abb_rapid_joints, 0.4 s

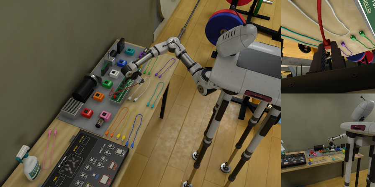R joints 35 110 -110 96 104 -107 -7, 700 -30 944, -29 -55 -79, 88 -47 0, 13. Torso joints 646. Base. Camera 209 1309 2415, 23 -62 -75, -92 -39 4
MoveAbsJ [34.6,109.7,-109.8,96.4,104.1,-107.1,-6.9], vmax, fine, tool0;
g_MoveTo 12.7;
Set_torso [646.5];
Set_base [0.0,0.0,0.0];

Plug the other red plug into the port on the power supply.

MoveAbsJ [31.0,110.9,-100.3,89.5,113.1,-102.6,4.9], vmax, fine, tool0;
g_MoveTo 0.0;
Set_base [-0.1,0.2,0.0];
